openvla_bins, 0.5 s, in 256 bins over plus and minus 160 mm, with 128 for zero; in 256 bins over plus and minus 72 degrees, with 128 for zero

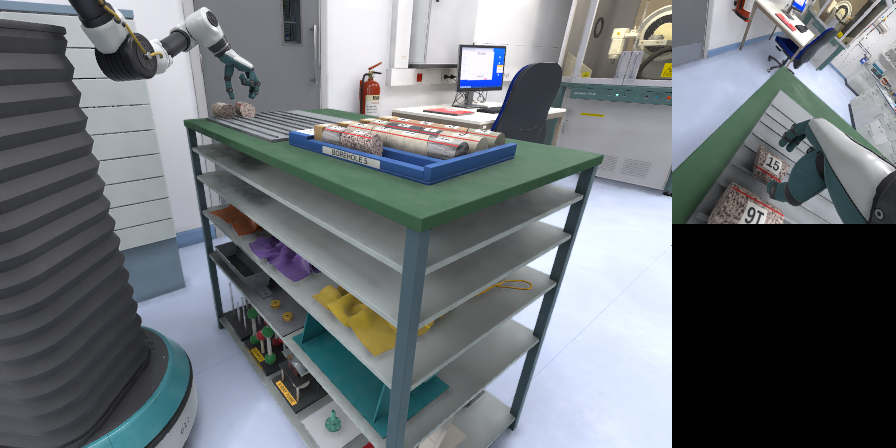R -310 -426 1183, -1 91 41, 79 -25 57, 53, tips 15 13 124, 24 81 125, 6 81 125, -10 40 66, -21 39 59. Base. Camera 1060, 1 -91 -41

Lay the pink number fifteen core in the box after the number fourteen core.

129 152 137 128 129 129 143 128 128 128 128 128 128 128 128 128 128 128 128 128 128 128 128 128 128
